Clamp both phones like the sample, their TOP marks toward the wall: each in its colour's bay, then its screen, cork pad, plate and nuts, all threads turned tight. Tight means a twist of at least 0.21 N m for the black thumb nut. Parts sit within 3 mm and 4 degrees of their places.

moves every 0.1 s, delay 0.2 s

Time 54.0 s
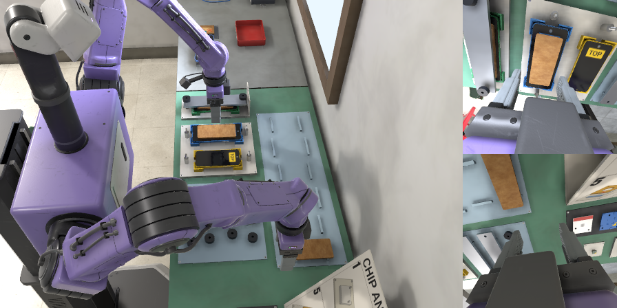C549 R534735379499600500506500400065e478632339 L488734504500600500506500400064e435617488

R542534539 L524485571
R535536534 L524489575
R522534520 L524489574
R511527508 L524488571
R503516500 L523488568
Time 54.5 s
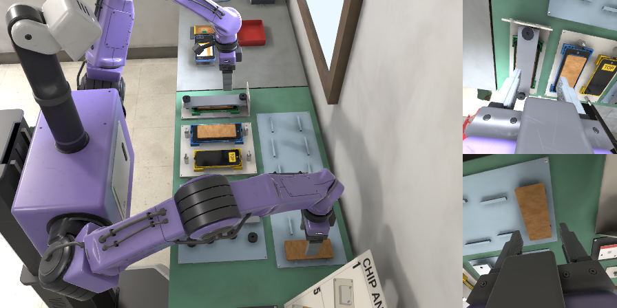C549 R550749394499600499506499400065e491650353 L498726532500600499505499400064e440622495

L521489564
L516492553
L512495538
L507497520
hold
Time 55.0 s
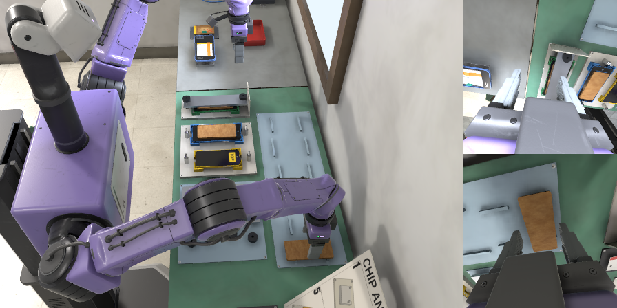C549 R551753394500600500506500400065e492653354 L506721557500600499505499400064e447633508

R500500499 L501499500501500500500
hold
hold
R499509500
R499516500
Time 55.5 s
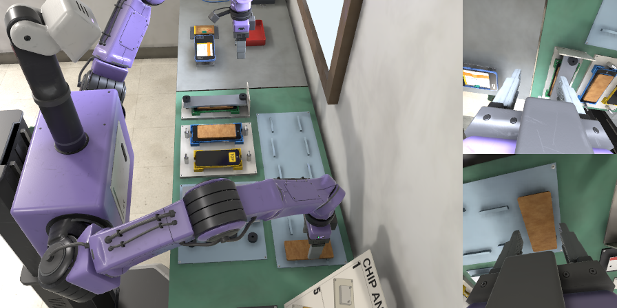C549 R551753394500600500506500400065e493653354 L507721559500600500505500400064e448634509

R499521500
R500518500
R500512500
hold
hold
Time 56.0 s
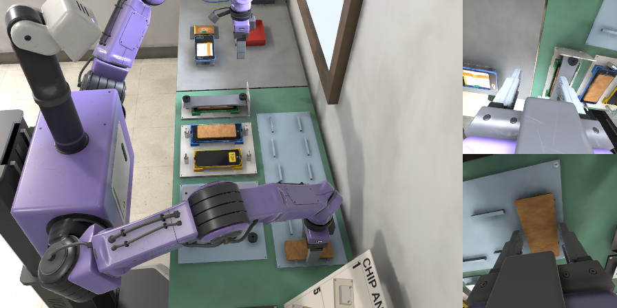C549 R551760394500600500506500400065e494657355 L507721559500600500505500400064e448634509

R499500499500500500487
hold
hold
hold
R500499500500500500495
R500493500
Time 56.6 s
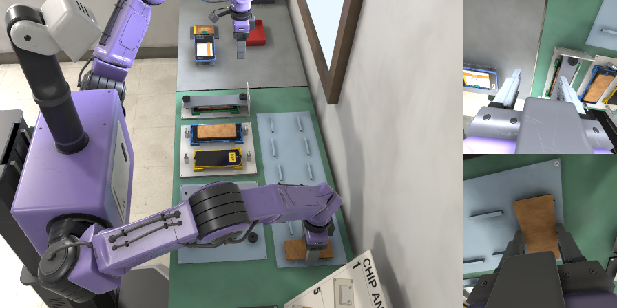C549 R550760394500600500506500400056e494657355 L507721559500600500505500400064e448634509

R500484500
R500472500e495485492
R500464500
R500464500
R500471500
R500483500
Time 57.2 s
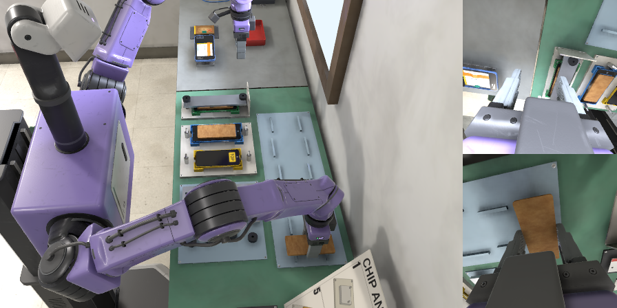C549 R551751394500600500506500400055e492650353 L507721559500600500505500400064e448634509

hold
R500498500
hold
L500499500
B500500501
